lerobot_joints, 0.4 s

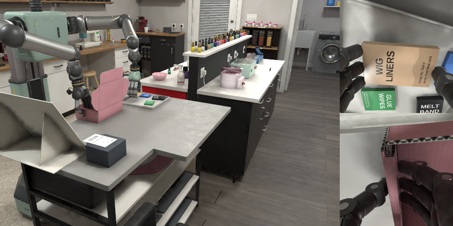R joints 93 34 -114 113 -66 -15 76, 490 -152 45, 17 0 -99, -1 100 0, 4, tips 0 -13 145, 23 9 146, 0 9 146, -23 9 146. L joints 98 39 -118 94 -66 4 65, 552 249 57, 1 0 -100, -18 98 -1, 84, tips 0 54 145, 23 -48 147, 0 -47 147, -23 -47 147. Torso joints 739. Base. Camera 1508 -1204 588, -41 84 -36, 90 44 1
{"right_j1.pos": 93.3, "right_j2.pos": 34.4, "right_j3.pos": -113.7, "right_j4.pos": 112.8, "right_j5.pos": -66.2, "right_j6.pos": -15.3, "right_j7.pos": 76.0, "right_grip.pos": 3, "right_thumb_x.pos": 0.0, "right_thumb_y.pos": -12.6, "right_thumb_z.pos": 144.6, "right_index_x.pos": 23.0, "right_index_y.pos": 8.9, "right_index_z.pos": 146.4, "right_middle_x.pos": 0.0, "right_middle_y.pos": 8.6, "right_middle_z.pos": 146.2, "right_ring_x.pos": -23.0, "right_ring_y.pos": 9.2, "right_ring_z.pos": 146.3, "left_j1.pos": 97.7, "left_j2.pos": 38.9, "left_j3.pos": -117.8, "left_j4.pos": 93.9, "left_j5.pos": -66.1, "left_j6.pos": 3.8, "left_j7.pos": 65.0, "left_grip.pos": 67, "left_thumb_x.pos": 0.0, "left_thumb_y.pos": 54.3, "left_thumb_z.pos": 144.9, "left_index_x.pos": 23.0, "left_index_y.pos": -47.7, "left_index_z.pos": 146.6, "left_middle_x.pos": 0.0, "left_middle_y.pos": -47.5, "left_middle_z.pos": 146.8, "left_ring_x.pos": -23.0, "left_ring_y.pos": -47.5, "left_ring_z.pos": 147.0, "t1.pos": 739.3, "forward.pos": 0.0, "left.pos": 0.0, "turn_left.pos": 0.0}

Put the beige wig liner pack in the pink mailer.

{"right_j1.pos": 93.5, "right_j2.pos": 34.4, "right_j3.pos": -113.6, "right_j4.pos": 112.9, "right_j5.pos": -66.5, "right_j6.pos": -15.0, "right_j7.pos": 76.1, "right_grip.pos": 0, "right_thumb_x.pos": 0.0, "right_thumb_y.pos": 6.7, "right_thumb_z.pos": 135.4, "right_index_x.pos": 23.0, "right_index_y.pos": -1.6, "right_index_z.pos": 141.8, "right_middle_x.pos": 0.0, "right_middle_y.pos": -8.1, "right_middle_z.pos": 137.4, "right_ring_x.pos": -23.0, "right_ring_y.pos": 0.5, "right_ring_z.pos": 142.9, "left_j1.pos": 102.4, "left_j2.pos": 39.4, "left_j3.pos": -114.5, "left_j4.pos": 108.1, "left_j5.pos": -71.1, "left_j6.pos": 3.7, "left_j7.pos": 74.6, "left_grip.pos": 55, "left_thumb_x.pos": 0.0, "left_thumb_y.pos": 38.7, "left_thumb_z.pos": 145.6, "left_index_x.pos": 23.0, "left_index_y.pos": -39.1, "left_index_z.pos": 146.5, "left_middle_x.pos": 0.0, "left_middle_y.pos": -37.9, "left_middle_z.pos": 146.7, "left_ring_x.pos": -23.0, "left_ring_y.pos": -38.9, "left_ring_z.pos": 146.9, "t1.pos": 737.0, "forward.pos": 0.1, "left.pos": 0.1, "turn_left.pos": 0.0}
